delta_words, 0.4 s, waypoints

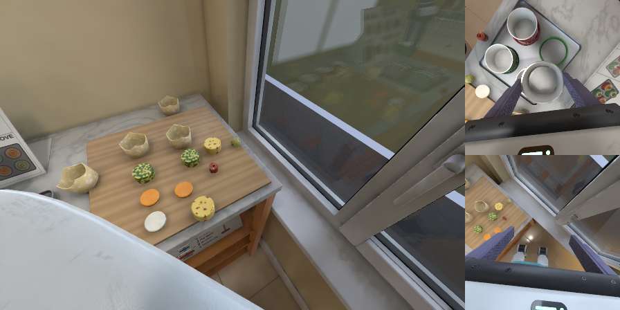R 163 -72 151, 14 94 31, 91 0 -42, 128. L -596 319 178, -4 97 -23, -97 1 24, 93. Head 25 48. Camera 464, 0 74 67, 100 0 0

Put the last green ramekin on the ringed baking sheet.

R right 0 L left 59 down 22 near 64 tipnear 3 ccw 13 tipleft 1 close 8 E499500
